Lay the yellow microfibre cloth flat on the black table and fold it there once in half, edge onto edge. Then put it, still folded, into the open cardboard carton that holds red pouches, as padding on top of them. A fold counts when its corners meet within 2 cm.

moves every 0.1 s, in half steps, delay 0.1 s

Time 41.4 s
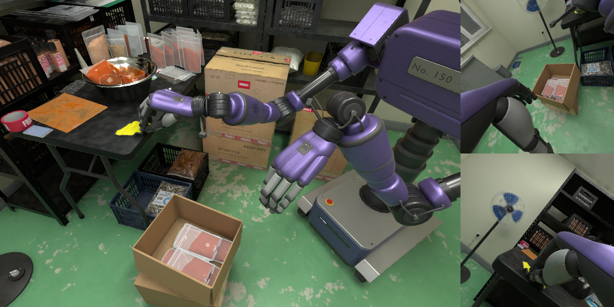C543 R416655458439579510422438513000t525574718i537591720m507592721r478588713l452592691e574668519 L558670391510599506586488550168t526519716i537318718m507317719r478316713l451319680e666673378

R485474505496502482500
R491482503496500489500
R499490503499500496500
R501494502
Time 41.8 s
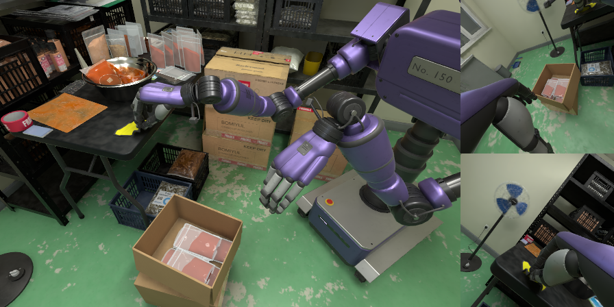C543 R414652458448585509416448514000t525574718i537591720m507592721r478588713l452592691e569661515 L558670391510599506586488550168t526519716i537318718m507317719r478316713l451319680e666673378

hold
hold
hold
hold
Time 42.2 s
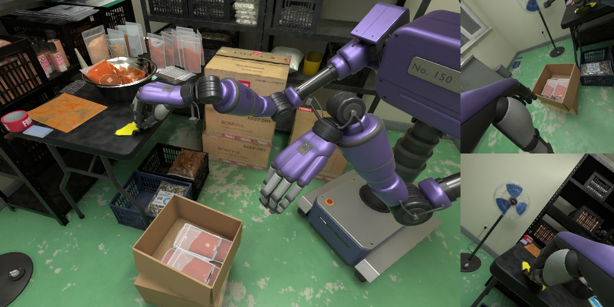C543 R414652458448585509417447514000t525574718i537591720m507592721r478588713l452592691e570661515 L558670391510599506586488550168t526519716i537318718m507317719r478316713l451319680e666673378

R497492503498500494500
R489488504498500488500
R477480506496500480500
R468478506496500476500
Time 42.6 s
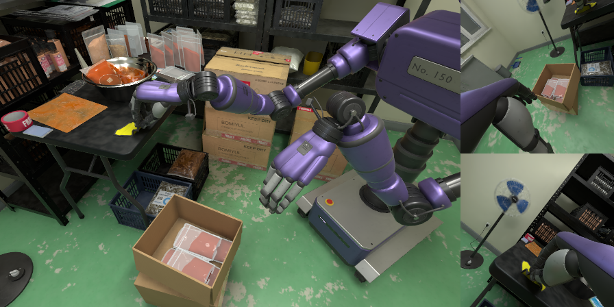C543 R412651458455589508412455515000t525574718i537591720m507592721r478588713l452592691e566655512 L558670391510599506586488550168t526519716i537318718m507317719r478316713l451319680e666673378

R463478508495502474500
R461484509494502477500
R461490509494500483500
R463496510496502489500
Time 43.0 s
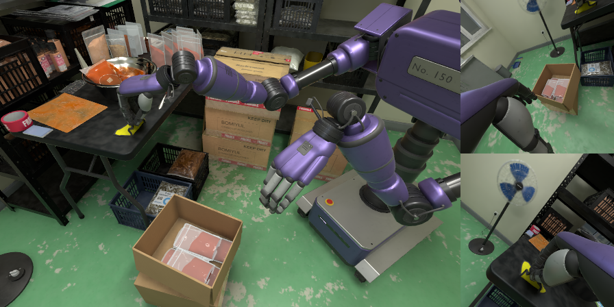C543 R404649460475597505405474517000t525574718i537591720m507592721r478588713l452592691e556633505 L558670391510599506586489550168t526519716i537318718m507317719r478316713l451319680e666673378

R465502510497502492500
R471504508497500497500
R479504507498500501500
R489502506499502503500
